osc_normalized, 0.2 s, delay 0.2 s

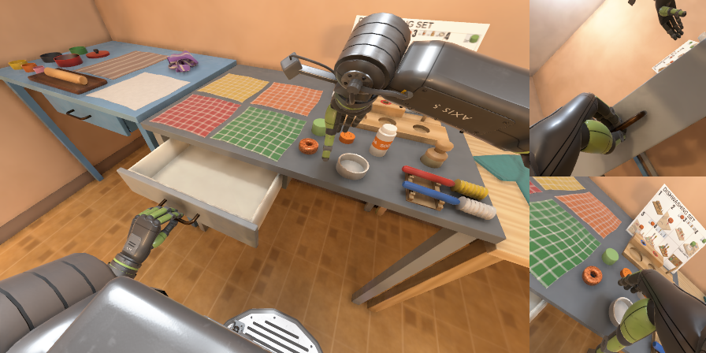R 491 28 959, 0 0 -100, 100 0 0, 96, tips 15 -12 123, 21 106 124, 4 106 125, -13 107 122, -28 104 102. L 273 364 755, 90 -4 -44, -44 2 -90, 0, tips 15 -43 124, 21 -50 123, 5 -47 122, -13 -48 121, -29 -57 110. Base. Head 22 47. Camera 95 32 1226, 64 25 -73, 37 -93 0

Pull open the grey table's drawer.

[0.000, 0.000, 0.000, 0.000, 0.000, 0.000, -1.00, 0.000, 0.000, 0.000, 0.000, 0.000, 0.000, 0.000, 0.000, 0.000, 0.000, 0.000, 0.000, 0.000, 0.000, 0.000, -0.034, 0.003, -0.004, 0.000, 0.000, 0.000, 1.00, 0.000, 0.000, 0.000, 0.000, 0.000, 0.000, 0.000, 0.000, 0.000, 0.000, 0.000, 0.000, 0.000, 0.000, 0.000, 0.000, 0.000, 0.000, 0.000, 0.000]
